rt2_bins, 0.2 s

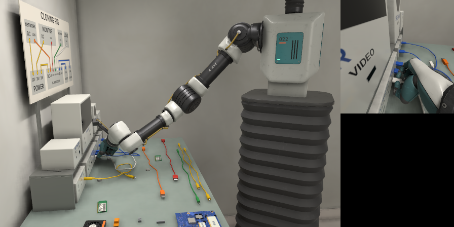R 280 -737 26, 24 -53 -81, -89 -45 3, 2, tips 15 34 107, 18 57 109, 7 45 63, -10 43 56, -22 42 51. Base. Camera 1148 85 470, -87 -45 -21, -46 89 0

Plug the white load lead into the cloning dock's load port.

0 129 127 128 128 128 128 255 128 128 128 128 128 128 128 128 128 128 128 128 128 128 128 128 128 128
